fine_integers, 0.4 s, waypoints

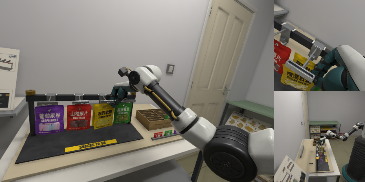R 684 -373 1022, 28 15 -95, 88 -43 20, 0, tips 15 39 124, 24 51 125, 7 51 125, -10 43 56, -22 42 51. Base. Camera 357 63 1230, 44 -87 -24, -87 -48 14
68373,-37288,102174,25843,16633,5040,0,1506,3939,12363,2389,5085,12515,660,5150,12513,-1028,4295,5560,-2189,4188,5059,0,0,0

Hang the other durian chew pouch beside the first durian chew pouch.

68973,-37646,102024,26668,14749,4020,0,1784,5590,11695,2141,4235,12146,568,4412,12140,-1051,4324,5552,-2113,4105,5105,-2,1,2
